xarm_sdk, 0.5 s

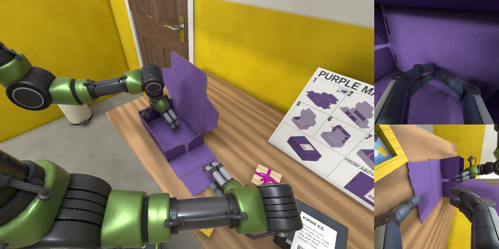R 457 -282 872, 10 90 -43, 5 42 90, 58, tips 0 -42 146, 12 33 147, -12 33 146. L 511 1 838, 16 -42 -89, 6 91 -41, 4, tips 0 7 142, 12 -15 147, -12 -14 147. Base. Camera 247 -448 1371, 42 56 -71, 78 -63 -3
right.set_servo_cartesian([456.8, -282.5, 871.9, 115.2, -0.1, 173.8])
right.set_gripper_position(388)
right.move_thumb(0.0, -41.9, 145.8)
right.move_index(11.5, 33.0, 146.5)
right.move_middle(-11.5, 32.6, 146.3)
left.set_servo_cartesian([511.4, 1.0, 838.3, -155.3, 9.9, -179.4])
left.set_gripper_position(30)
left.move_thumb(0.0, 6.9, 141.8)
left.move_index(11.5, -15.3, 146.7)
left.move_middle(-11.5, -14.2, 146.6)
base.move(0.0, 0.0, 0.0)

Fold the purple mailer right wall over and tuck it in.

right.set_servo_cartesian([458.3, -275.2, 894.4, 112.2, -0.1, 173.8])
right.set_gripper_position(263)
right.move_thumb(0.0, -33.2, 145.8)
right.move_index(11.5, 32.6, 146.4)
right.move_middle(-11.5, 32.2, 146.3)
left.set_servo_cartesian([511.4, 2.1, 833.6, -155.4, 9.8, -179.4])
left.set_gripper_position(197)
left.move_thumb(0.0, 31.3, 149.7)
left.move_index(11.5, -14.5, 146.5)
left.move_middle(-11.5, -14.2, 146.3)
base.move(-0.1, -0.1, 0.0)
